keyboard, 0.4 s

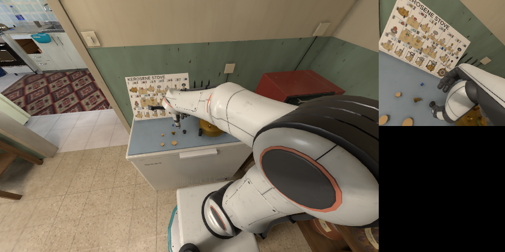R -58 564 514, 1 100 0, 9 0 100, 53, tips 21 29 177, 34 102 178, 8 103 178, -14 57 94, -31 56 84. Base. Head -8 50. Camera 708, 0 77 64, 100 0 0

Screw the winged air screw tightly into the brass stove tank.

> a37 f40 s2 q11 x14 thumb 1 12 -3 index 0 -6 -2 middle 0 -6 -2 ring 0 0 -2 little 0 0 -2
